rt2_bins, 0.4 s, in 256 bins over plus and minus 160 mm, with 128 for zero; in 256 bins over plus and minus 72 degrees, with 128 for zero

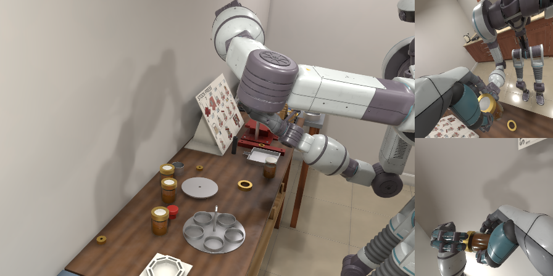R 552 -11 391, 7 71 70, 100 -10 0, 48, tips 20 24 153, 34 91 154, 9 93 154. L 554 -3 451, -1 -1 -100, 71 71 -1, 49, tips 23 -22 153, 34 -92 155, 8 -91 155. Base. Camera 307 1305 862, 27 -86 -43, -94 -33 7

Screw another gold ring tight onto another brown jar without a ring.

0 129 127 128 128 128 127 183 128 128 128 128 128 128 128 128 128 128 129 129 127 128 136 182 128 128 128 128 128 128 128 128 128 128 128 128
